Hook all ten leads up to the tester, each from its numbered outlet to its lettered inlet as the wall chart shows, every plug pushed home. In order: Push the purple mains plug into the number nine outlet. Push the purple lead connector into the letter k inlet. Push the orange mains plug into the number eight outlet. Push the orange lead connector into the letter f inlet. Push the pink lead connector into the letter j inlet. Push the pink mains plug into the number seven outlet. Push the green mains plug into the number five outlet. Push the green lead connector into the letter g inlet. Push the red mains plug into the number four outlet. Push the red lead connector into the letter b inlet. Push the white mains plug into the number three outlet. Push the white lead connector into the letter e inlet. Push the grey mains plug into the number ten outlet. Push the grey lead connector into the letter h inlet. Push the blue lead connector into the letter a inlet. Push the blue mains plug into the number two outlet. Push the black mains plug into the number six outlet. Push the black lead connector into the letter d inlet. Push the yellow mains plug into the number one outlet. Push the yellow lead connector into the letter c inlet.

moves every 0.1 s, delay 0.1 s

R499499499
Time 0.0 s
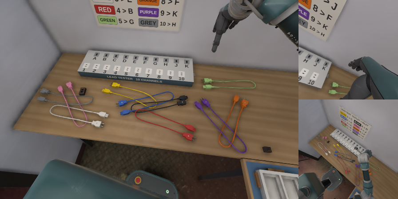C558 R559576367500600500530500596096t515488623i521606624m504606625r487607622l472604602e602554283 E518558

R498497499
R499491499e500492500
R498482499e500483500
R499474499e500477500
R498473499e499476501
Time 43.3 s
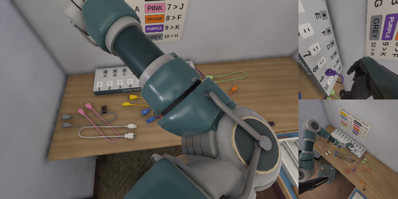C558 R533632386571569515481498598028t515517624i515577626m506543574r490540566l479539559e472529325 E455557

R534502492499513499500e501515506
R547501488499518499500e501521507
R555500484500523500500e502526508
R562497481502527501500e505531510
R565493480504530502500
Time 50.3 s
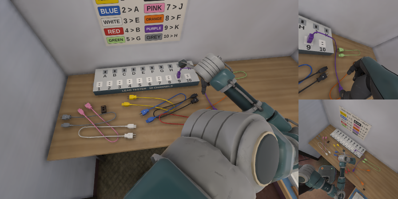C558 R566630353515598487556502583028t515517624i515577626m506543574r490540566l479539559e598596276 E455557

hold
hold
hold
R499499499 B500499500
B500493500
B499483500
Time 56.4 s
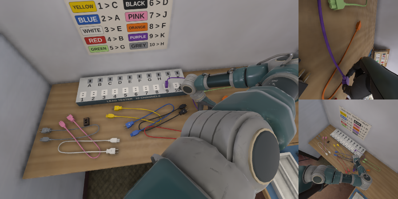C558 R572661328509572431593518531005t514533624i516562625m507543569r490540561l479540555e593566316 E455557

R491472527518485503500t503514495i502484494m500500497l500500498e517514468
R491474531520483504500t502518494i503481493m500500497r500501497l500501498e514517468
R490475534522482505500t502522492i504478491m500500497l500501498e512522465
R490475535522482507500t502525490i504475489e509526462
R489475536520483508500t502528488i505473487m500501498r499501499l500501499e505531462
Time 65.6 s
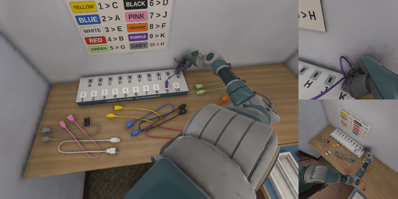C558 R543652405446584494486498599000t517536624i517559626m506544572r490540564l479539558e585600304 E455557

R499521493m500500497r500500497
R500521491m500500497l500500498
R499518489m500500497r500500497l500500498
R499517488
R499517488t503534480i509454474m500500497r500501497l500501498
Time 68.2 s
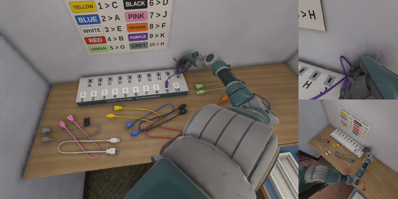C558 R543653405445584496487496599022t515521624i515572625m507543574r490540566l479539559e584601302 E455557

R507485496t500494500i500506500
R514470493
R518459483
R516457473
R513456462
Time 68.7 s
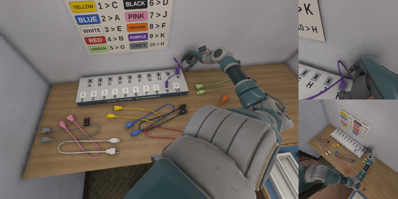C558 R548641401445584496487496599030t515516624i515578625m507543574r490540566l479539559e589597299 E455557

R510456457t500499500e521488462
R507456456e518488463
R505453459e510497468
R503448465e503502477
R502443472e499505489
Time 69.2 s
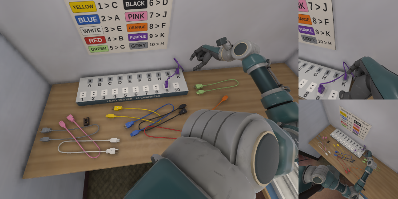C558 R553617381445584497488496599031t515515624i515578625m507543574r490540566l479539559e600592280 E455557

R502440476e499502499
R501443479
R500462487
R499485495
hold
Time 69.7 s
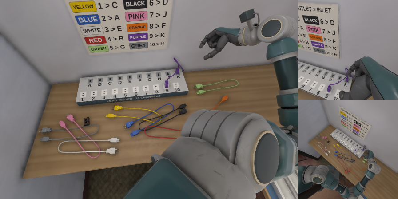C558 R555592371445584497488496599031t515515624i515578625m507543574r490540566l479539559e601591277 E455557

hold
hold
hold
R498500500
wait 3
B500502500
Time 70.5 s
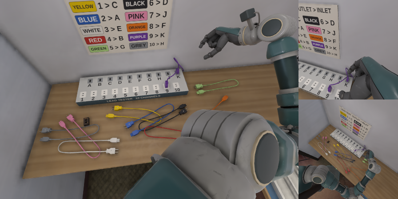C558 R555592372445583496487496599031t515515624i515578625m507543574r490540566l479539559e600591278 E455557

B499510500
B497525500
B494540500
B493547500
R497498496 B494544501
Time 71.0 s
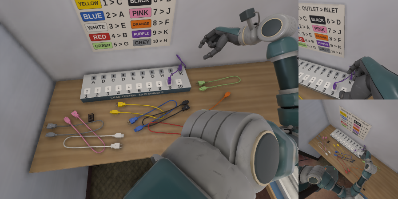C558 R554592371445583496487496599031t515515624i515578625m507543574r490540566l479539559e601591278 E455557

B496531501
hold
hold
hold
hold
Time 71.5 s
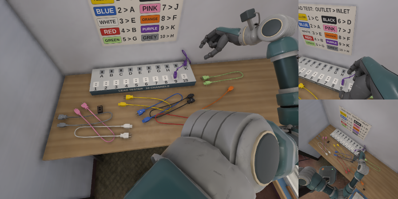C558 R555592372445583496487496599031t515515624i515578625m507543574r490540566l479539559e601591278 E455557

hold
hold
hold
hold
hold
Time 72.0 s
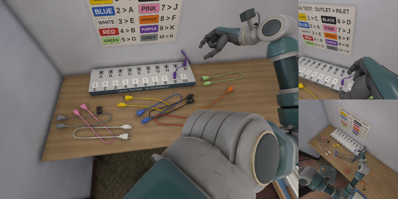C558 R555592372445583496487496599031t515515624i515578625m507543574r490540566l479539559e601591278 E455557

hold
R500501499500498500500
R507507495500489500500
R515515492499479501500
R520518491499474502500
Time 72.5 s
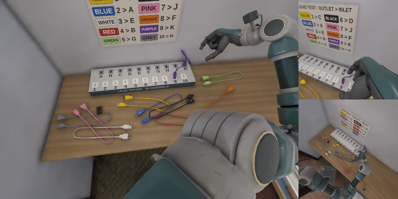C558 R557594370445583490477496597031t515515624i515578625m507543574r490540566l479539559e601591278 E455557

R520518491500473502500
R519518491500473501500
R518519490499472500500
R518519490498472500500
R518520490498472500500
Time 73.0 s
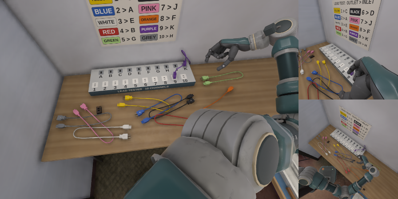C558 R568604364454581463434497575031t515515624i515578625m507543574r490540566l479539559e599589286 E455557

R519520490499473500500
R518520490499473500500e498480528
R517520489499473500500e501472529
R517520489498472499500e498471530
R517520489498472499500e495471532
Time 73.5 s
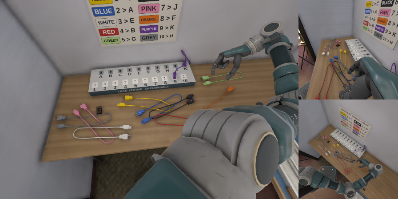C558 R579614359476579443407497536031t515515624i515578625m507543574r490540566l479539559e599580299 E455557

R517520489499472500500e493466533
R517521488499473500500e490465533
R517521487499473499500e486472534
R517521486499473499500e483480532
R517521486499473499500e483490525
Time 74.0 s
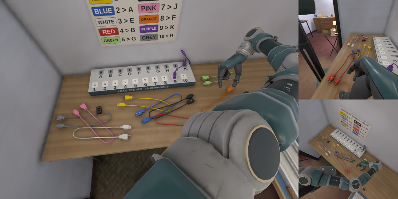C558 R590625353507577436401498487031t515515624i515578625m507543574r490540566l479539559e595565314 E455557

R517521485499473499500
R517520483499472499500
R517520481499472498500
R517521480499472498500
R518521479499473499500e500497501
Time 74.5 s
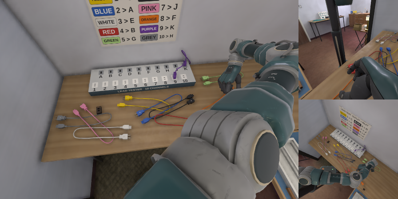C558 R601637347538575445418499442031t515515624i515578625m507543574r490540566l479539559e590562321 E455557

R518521478499473499500e503495496
R519520477500473498500e510503488
R518521477500473498500e513509481
R519522480500473498500e511511482
R518522485500473498500e508510485
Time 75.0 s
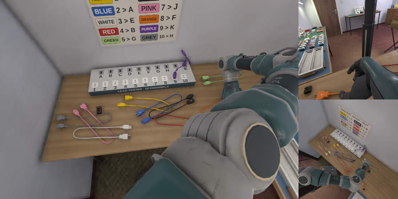C558 R612648338562572469455499410031t515515624i515578625m507543574r490540566l479539559e593563317 E455557

R518523491500473498500
R516522495501474498500
R510513497501483499500
R503504498500494500500
hold
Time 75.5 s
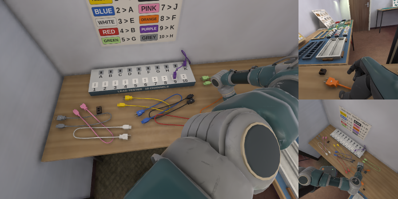C558 R621658336571571495494500400031t515515624i515578625m507543574r490540566l479539559e596565313 E455557

hold
hold
hold
R500497498
R501497498
hold
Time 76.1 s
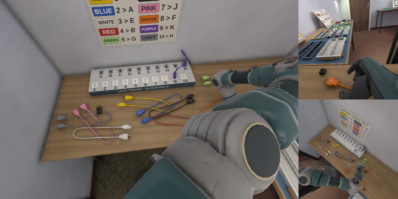C558 R621658336571571495493500400031t515515624i515578625m507543574r490540566l479539559e596565313 E455557

hold
hold
R509505497500501500500t500505500i500496500
R520512496501502500500i500495500
R524516495501502500500t500505500
R522516495t500504500i500495500
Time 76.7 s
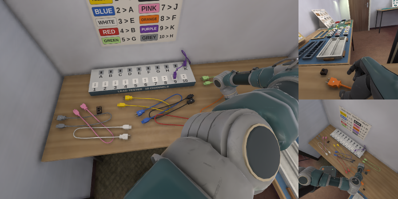C558 R625660335570571494491500400026t515518624i515575625m507543574r490540566l479539559e596567312 E455557

R517514496500501500500t500504500i500495500
R511512497
R505507499t500504500i500496500
Rt500504500i500496500
Ri500496500
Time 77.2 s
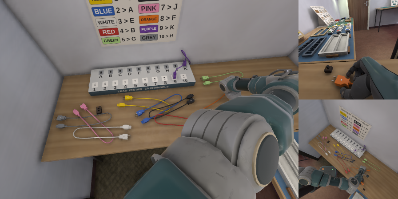C558 R633668334570571493490500401018t516523624i515569625m507543574r490540566l479539559e595575310 E455557

Rt499504500i499495500
Rt499504500i500495500
Rt499504500i500495500
Rt500505500i501494500
Ri500495500
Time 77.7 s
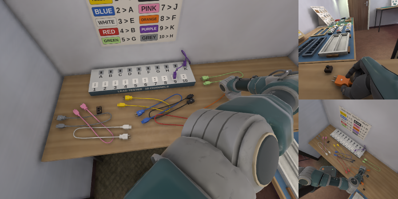C558 R633668334570571493490500401010t516528624i515563626m507543574r490540566l479539559e595575310 E455557

Rt499505500i500494500
Rt500505498i501494498
Rt501516495i503484494m500500498r500500497l500500498
Rt502526490i505476489m500500497l501500497
Rt501521493i503481492r500500497
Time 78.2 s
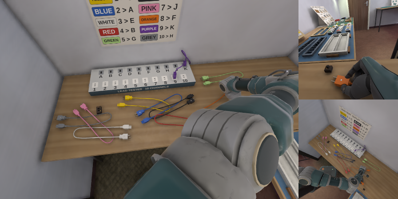C558 R633668334570571493490500401005t516530624i516559626m507543574r490540566l479539559e595575310 E455557

Rt500513496i502489496m500500497r500500497l501501497
Rm500500497r500500497
Rm500500497r500500497l500500498
Rm500500497r500500497l500500498
R499496498
R497483499500502500500m500500497r500501497l500501498
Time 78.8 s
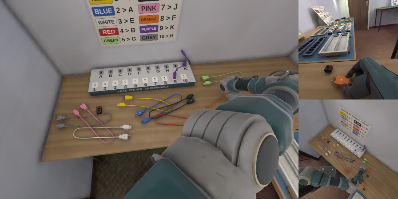C558 R633668334570571493490500401005t516531624i516559625m507544568r490540560l479540554e595575310 E455557

R493470500500504501500
R481463503501510504500t501513496i502486495m500500497l500501498e507475500
R471463505502517507500r499501499e510493486
R464462507503522509500t502516495i503484494m500501498r499501499l500501499e510510479
R461463506504525509500t502519493i503481492e507517480
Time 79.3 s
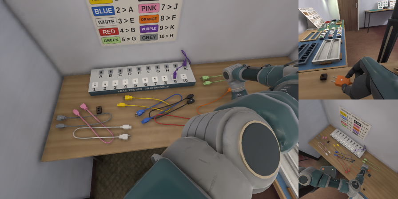C558 R624652336563576483473501404005t515532624i516559625m507544564r490541557l479541551e598565308 E455557

R459464506504526509500t503522492i504478491r500501499
R458465506505526509500t503524491i505476489e504503491
R456466507506527509500t503526489i505474487r500501499e504496493
R456466506507527509500e506493491
R456465505507527508500e506499485
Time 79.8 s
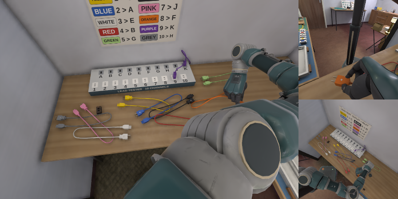C558 R602635339538587468433502426004t516532624i516558625m507545563r490542556l478542551e602569300 E455557

R456465505508527507500e505508481
R456465505509527507500e502520478
R456466505510527506500e499528478
R456467505510527505500e499524479
R456467505510527503500
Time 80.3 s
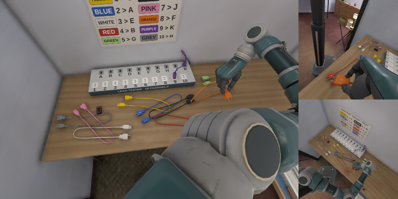C558 R579618342512595472406502465004t516532624i517558625m507545563r490543556l478542551e605574289 E455557

R456467504510526502500
R456469503510526502500
R458475500510524501500e493523487
R461484497509522501500e490527488
R466497495508519500500
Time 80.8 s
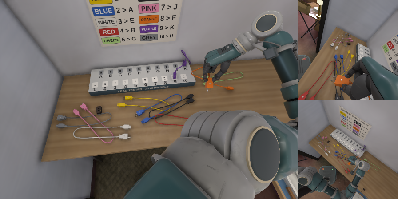C558 R557603344500599487400502509004t516532624i517558625m507545563r490543556l478542551e604583280 E455557

R472508492508517499500e490523481
R478517493509515498500t504524491i504477489m500500499e486529478
R481522497510515497500t503516495i502484494e485528478
R484522506511517495500t502511497i502488496
R487520514513520494500t501514496i502486495
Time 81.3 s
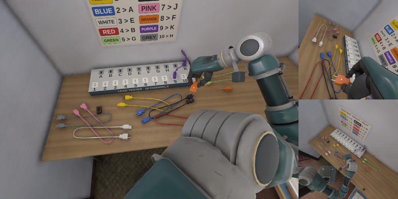C558 R545610342502600503408501539005t517532624i516558625m507545563r490543556l478542551e598596270 E455557

R489515523514521492500t501518494i503483493
R490511528514522491500t502521493i504480492
R490504532514522489500t502523491i504478490
R490499533513522488500t502525490i504475488
R485496529512522487500t503526490i502473487
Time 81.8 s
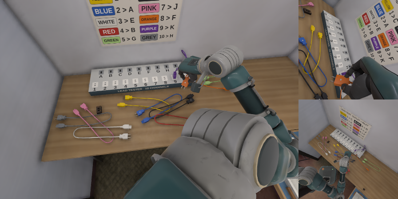C558 R540615356523595522429501571004t516532624i520558625m507545562r490543556l478542551e594602271 E455557

R479497523510522487500
R474505513509521487500i504474488e485498554
R472516505508521486500t503524491i504478490e479500552
R475528499507520486500t503525490i505476489
R479535499506518487500t503527489i504474488
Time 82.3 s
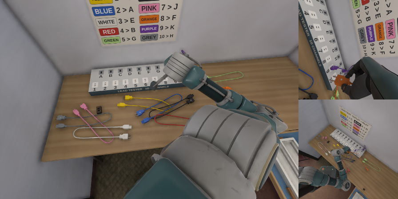C558 R530618364553582523461500592004t516532624i517558625m507545562r490543556l478542551e587602296 E455557

R485537505504515489500
R488532515503513490500
R491525526502510493500
R492518535501506495500t503523491i504476489
R493514540t503526489i504474487
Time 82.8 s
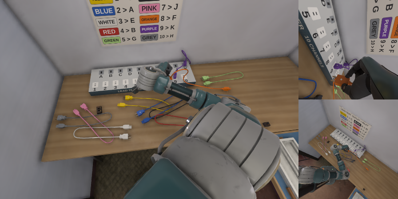C558 R524634372571569513484498599004t516532624i517559625m507545562r490543556l478542551e571609309 E455557

R494512541500501499500
R495513536
R496515530i505474488
R497518521
R499518515
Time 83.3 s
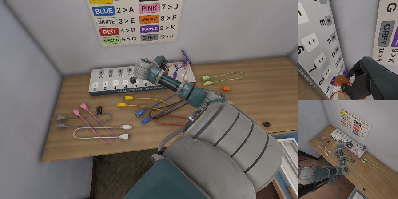C558 R521642390573568511486499599004t517532624i516558625m507545562r490543556l478542551e560611316 E455557

R500512507
Rt502518494i504480492
Rt501510497i502488496
hold
Rt501511497
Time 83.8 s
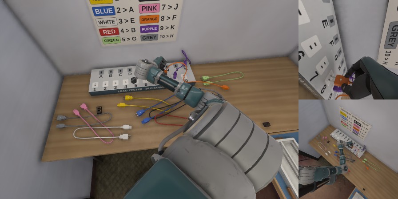C558 R521646393572568512485498599005t517532624i518559626m507545562r490543556l478542551e558611316 E455557

R500500499501500500500
R500502500503501496500
R500504500504503492500
R500503500504503493500
R500500499502501497500
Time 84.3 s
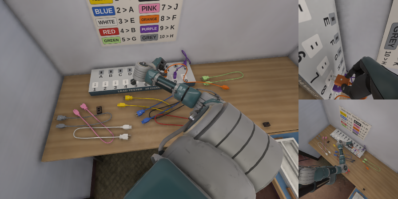C558 R521647394577563513487495599005t517531624i516559625m507545562r490543556l478542551e556612316 E455557

hold
hold
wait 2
R500500499
R500500499
R500500499
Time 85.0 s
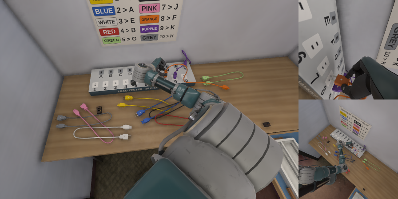C558 R521647394578562513487494599005t517531624i516559625m507545562r490543556l478542551e555612316 E455557

hold
hold
R498500499499499497500
R498501499497498495500
R498502498
R500502498
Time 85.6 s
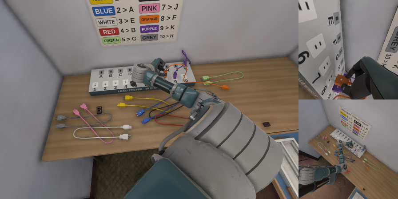C558 R521648394580559513486497599005t517531624i516559625m507545562r490543556l478542551e554612317 E455557

R500503498
R500503499
R500505499
R500505499
R500504498
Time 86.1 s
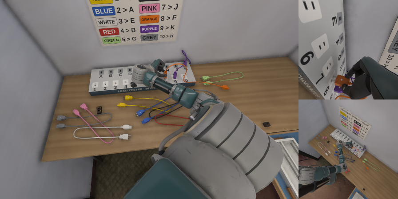C558 R521650394580558513485498599005t515531624i516559625m507545562r490543556l478542551e553613317 E455557

Rt503515495i503485494
Rt503518494i503482493
Rt504520493i504480492
Rt504523492i504477490
R501502498499500501500t505530487i505470484
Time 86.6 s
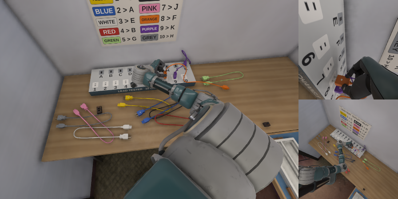C558 R520650395580558514485497599004t516532624i519559626m507545562r490543556l478542551e553613317 E455557

R501502497499500505500t505537481i505463477e506497500
R502501498499500508500
R502501498498500510500t507538481i508462478
R502501498498500510500
R501503497
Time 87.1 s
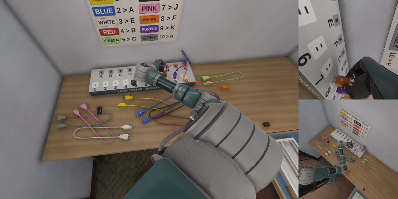C558 R520650394573567512486498599003t514533624i516559625m507545562r490543556l478542551e556612316 E455557

R501506497
R501508496
R501507496i509461476
R501509495
R501512495
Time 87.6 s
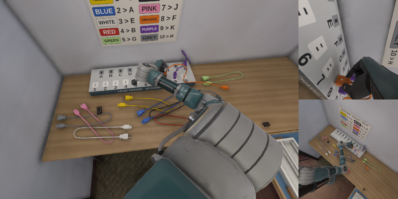C558 R521651394571569512486497599003t515534624i516559625m507545562r490543556l478542551e557612315 E455557

R502514494
R502516493t506537481i509461477
R503518493
R502516493
R503517492
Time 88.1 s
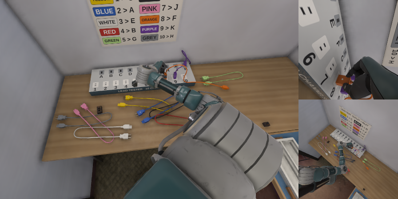C558 R521653394571569514486495599002t514535623i515561626m507545562r490543556l478542551e557613315 E455557

R503516491
R503516490
R503516490
R503516490496500500500
hold
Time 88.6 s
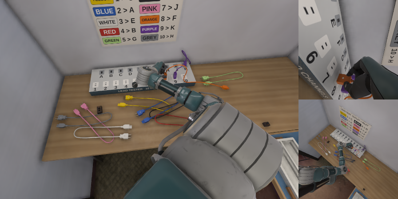C558 R521653393571569515485494599000t513540622i515565626m507545562r490543556l478542551e558613314 E455557

hold
hold
R502510495498500500500t504521490i506468487
R501505498500500500500t501505498i501492498
R500501501t500499500i500501500
R499498504i500502500
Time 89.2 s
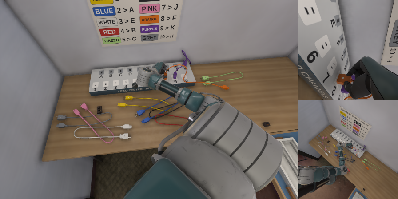C558 R521653393570569517484492598001t513539622i515565626m507545562r490543556l478542551e559613313 E455557

R499497503t500500499i499503500
Rt501501499i500504500
Rt501494500i500506500m500499503r500499502l500499501
Rt501488501i500507500m500499507r500497503l501497503
Rt502485501i500503500m499499509r500498506l500498505
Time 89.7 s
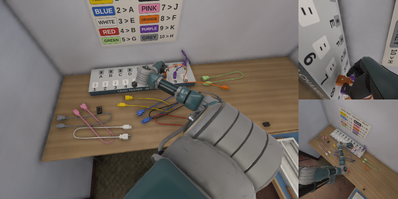C558 R521653393570569515485494599009t513533623i515570626m507545563r490542556l478541551e558613314 E455557

R500499499t501491501m499499507r500499504
R499497498500500501500m499500505l500500502
R492487496500500502500t500495500i500504499m500500502r500500502l501500502
R485476493500500504500t500494500i500505499m500501502r500500502
R484468488499499509500i500505500r500500502
